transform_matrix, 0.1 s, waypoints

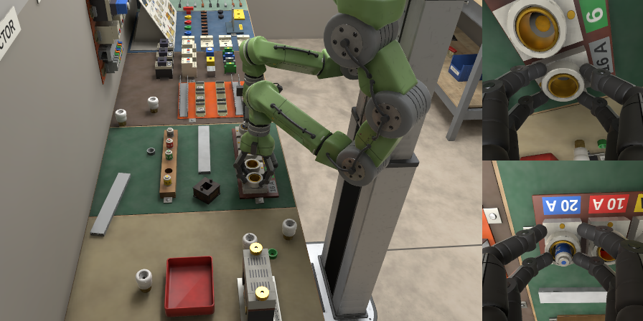R 242 -190 62, 0 0 -100, 0 100 0, 32, tips 18 -24 146, 18 24 147, -18 19 144, -18 -20 145. L 259 64 46, 5 14 -99, -93 36 0, 35, tips 19 25 146, 18 -25 146, -18 -24 146, -18 26 146. Base. Camera 392 1032 927, -7 -76 -64, -100 8 2
right matrix: -1.000 0.003 0.000 0.242 0.003 1.000 -0.004 -0.190 0.000 -0.004 -1.000 0.062; gripper: 0.032; thumb: 0.018 -0.024 0.146; index: 0.018 0.024 0.147; middle: -0.018 0.019 0.144; ring: -0.018 -0.020 0.145
left matrix: -0.355 -0.933 0.052 0.259 -0.923 0.359 0.139 0.064 -0.148 0.001 -0.989 0.046; gripper: 0.035; thumb: 0.019 0.025 0.146; index: 0.018 -0.025 0.146; middle: -0.018 -0.024 0.146; ring: -0.018 0.026 0.146
base: 0.000 0.000 0.000

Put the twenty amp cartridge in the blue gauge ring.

right matrix: -1.000 -0.011 -0.003 0.243 -0.011 1.000 -0.001 -0.190 0.003 -0.001 -1.000 0.067; gripper: 0.033; middle: -0.018 0.023 0.145; ring: -0.018 -0.023 0.146
left matrix: -0.357 -0.933 0.056 0.260 -0.922 0.361 0.141 0.064 -0.152 -0.002 -0.988 0.060; gripper: 0.031; thumb: 0.019 0.023 0.146; index: 0.018 -0.020 0.145; middle: -0.018 -0.019 0.145; ring: -0.018 0.020 0.145
